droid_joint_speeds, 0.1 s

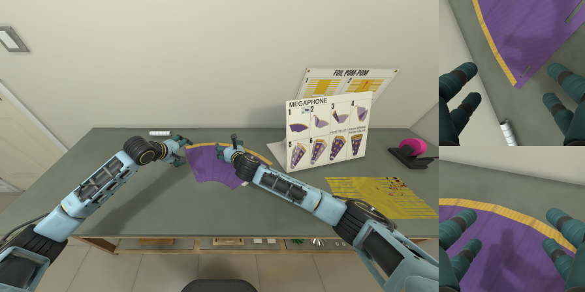R joints 46 29 -66 99 -3 -51 151, 628 -35 59, 88 25 -39, 29 -96 4, 69, tips 19 -43 131, 19 42 131, -19 43 131, -19 -43 131. L joints 32 43 -35 111 43 -62 11, 584 154 74, 66 -35 -67, -56 37 -74, 70, tips 19 43 131, 19 -43 131, -19 -43 131, -19 43 131. Torso joints 578. Base. Head 0 43. Camera 136 1 524, 73 0 -68, 0 -100 0

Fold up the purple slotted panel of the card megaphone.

[-0.01, -0.01, 0.00, 0.01, -0.01, -0.01, 0.00, 0.38, 0.000, 0.000, 0.000, 0.000, 0.000, 0.000, 0.000, 0.000, 0.000, 0.000, 0.000, 0.000, 0.00, 0.00, 0.00, 0.00, 0.00, 0.00, 0.00, 0.38, 0.000, 0.000, 0.000, 0.000, 0.000, 0.000, 0.000, 0.000, 0.000, 0.000, 0.000, 0.000, 0.000, 0.000, 0.000, 0.00, 0.00, 0.00]
